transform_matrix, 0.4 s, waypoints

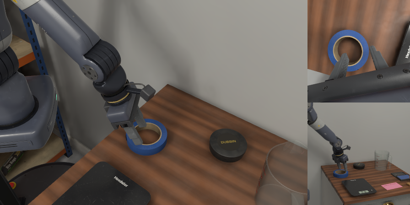R 437 -188 66, 34 -9 -94, -26 -96 0, 50. Camera 408 -683 626, 10 73 -68, 99 -13 0
matrix: 0.904 -0.263 0.336 0.437 -0.248 -0.965 -0.090 -0.188 0.347 -0.002 -0.938 0.066; gripper: 0.050

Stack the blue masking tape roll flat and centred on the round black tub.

matrix: 0.906 -0.264 0.332 0.441 -0.251 -0.965 -0.081 -0.202 0.342 -0.010 -0.940 0.042
